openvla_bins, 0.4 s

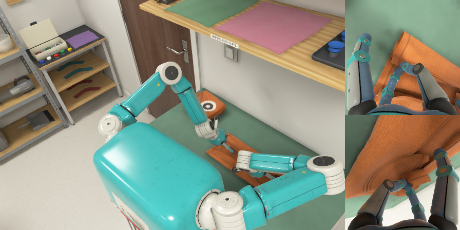R 398 248 1213, 55 34 76, 56 -83 -4, 0, tips 0 1 121, 75 0 122, 0 9 124, -75 0 122. L 258 133 1379, 54 35 77, 69 -70 -17, 0, tips 0 3 123, 75 0 122, 0 -5 122, -75 0 122. Base. Camera 1895, -14 -72 -68

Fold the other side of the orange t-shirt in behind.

127 129 128 128 128 128 1 128 128 128 128 128 128 128 128 128 128 128 128 126 130 127 128 128 128 0 128 128 128 128 128 128 128 128 128 128 128 128 128 128 128
